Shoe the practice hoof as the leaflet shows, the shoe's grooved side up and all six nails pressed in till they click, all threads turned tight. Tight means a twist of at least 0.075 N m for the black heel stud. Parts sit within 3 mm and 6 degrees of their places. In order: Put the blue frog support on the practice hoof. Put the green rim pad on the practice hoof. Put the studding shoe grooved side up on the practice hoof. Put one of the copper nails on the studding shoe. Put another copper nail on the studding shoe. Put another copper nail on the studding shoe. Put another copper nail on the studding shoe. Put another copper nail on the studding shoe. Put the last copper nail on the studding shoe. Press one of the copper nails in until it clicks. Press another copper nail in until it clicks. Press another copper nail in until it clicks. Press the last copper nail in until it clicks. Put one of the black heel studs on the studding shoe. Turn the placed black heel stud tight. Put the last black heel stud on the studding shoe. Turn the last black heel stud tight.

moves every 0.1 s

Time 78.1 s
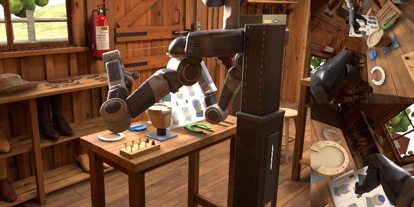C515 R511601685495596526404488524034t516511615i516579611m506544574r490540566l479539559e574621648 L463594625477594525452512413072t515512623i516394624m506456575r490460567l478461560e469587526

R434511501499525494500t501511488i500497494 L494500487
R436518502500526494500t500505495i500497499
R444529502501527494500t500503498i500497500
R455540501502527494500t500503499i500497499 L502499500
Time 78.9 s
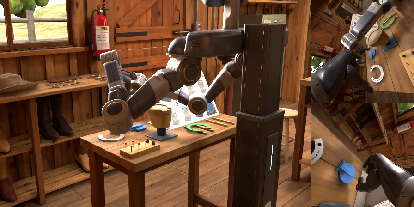C515 R477634685533592521445500583020t517522606i517571607m506544574r490541566l479539559e551606643 L461594623477594525452512413072t515512623i516394624m506456575r490460567l478461560e470587524

R501523501502508498500t500498501i500503501m500500501r500500501l500500501
R501509500
Ri499504501
R502500500
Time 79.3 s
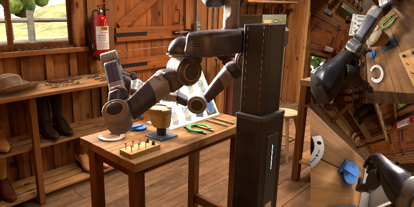C515 R477638685535591521449500586022t517521607i517573608m506544575r490540566l478539560e550605642 L462594623477594525452512413072t515512623i516394624m506456575r490460567l478461560e470587524

hold
hold
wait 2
Re500498512
Re501496520
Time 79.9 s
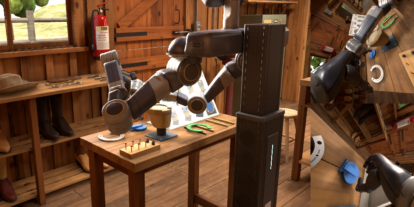C515 R477638685535591521449500586022t517521607i516573608m506544575r490540566l478539560e550605644 L461594623477594525452512413072t515512623i516394624m506456575r490460567l478461560e470587524

Re501495520
R501499500e500494519
Re500493518
Re500491518
